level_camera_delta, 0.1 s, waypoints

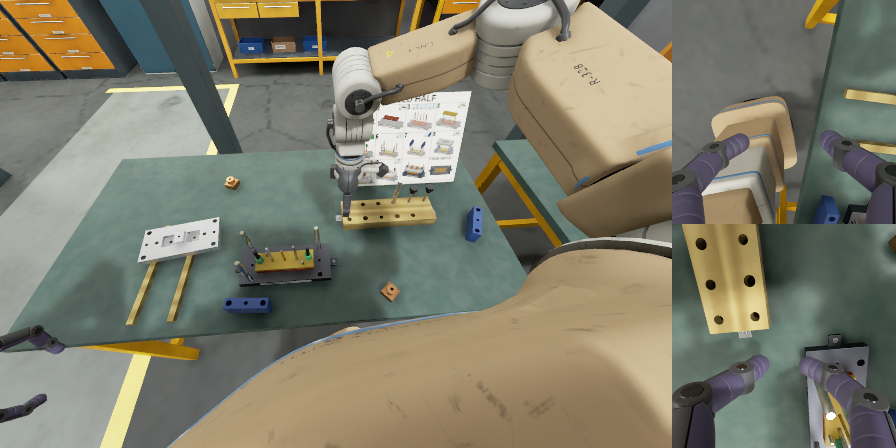R 28 473 378, 0 100 0, -5 0 -100, 24, tips 0 -21 146, 0 20 147. L -491 461 5, 1 100 0, -25 0 97, 58, tips 0 38 145, 0 -37 146. Base. Head -24 56. Camera 633, 0 83 56, 100 0 0

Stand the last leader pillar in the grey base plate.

R524500516500501500501t500500500i500500500 L499500499500500500499t500499500i500500500 B500500499
